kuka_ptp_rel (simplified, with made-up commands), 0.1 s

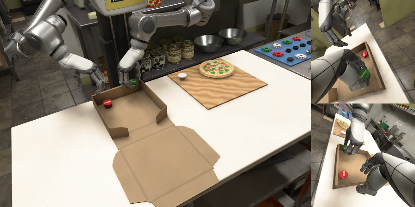R joints 17 52 -6 118 75 -81 -19, 558 -345 129, 0 0 -100, 58 82 0, 45, tips 14 20 134, 25 81 136, 7 82 136, -11 82 131. L joints 63 14 -69 98 57 -69 13, 528 -172 80, -3 14 -99, -20 97 14, 31, tips 15 -26 134, 25 -73 135, 6 -74 135, -11 -67 131. Torso joints 801. Base. Camera 1325 -444 579, -73 34 -60, 47 88 -8

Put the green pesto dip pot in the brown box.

R: GRIP(45.4)
L: PTP_REL {A1 -0.73, A2 -0.24, A3 -0.56, A4 -0.81, A5 -0.63, A6 0.81, A7 -0.50}
L: GRIP(16.3)
